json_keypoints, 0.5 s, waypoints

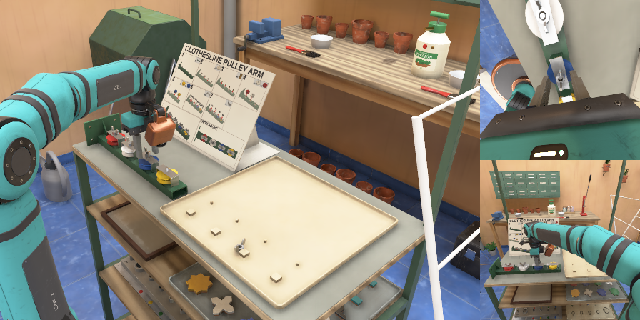R 441 330 74, 0 0 -100, 100 5 0, 39. Camera -21 -685 667, 53 69 -49, 80 -61 2
{"arm": {"points": [441.8, 330.2, 193.9, 412.1, 328.6, 74.0, 470.8, 331.7, 73.8]}}

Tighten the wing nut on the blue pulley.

{"arm": {"points": [413.5, 305.1, 196.2, 384.9, 301.4, 76.1, 443.2, 308.8, 76.3]}}
